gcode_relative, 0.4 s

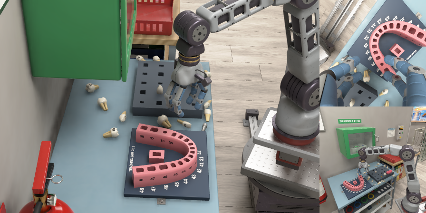R 750 -280 164, 6 1 -100, 89 -45 5, 46, tips 18 -32 147, 18 30 147, -18 30 147, -18 -31 147. Base. Camera 1925 143 1100, -73 -32 -60, -41 91 3

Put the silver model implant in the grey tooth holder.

G91 G1 X-32.9 Y9.8 Z-19.7 A6.8 B-3.3 C-37.0 S28.0
M100 (thumb) 0.0 7.4 -1.4
M100 (index) 0.0 -8.7 -1.9
M100 (middle) 0.0 -8.3 -2.0
M100 (ring) 0.0 8.8 -1.9
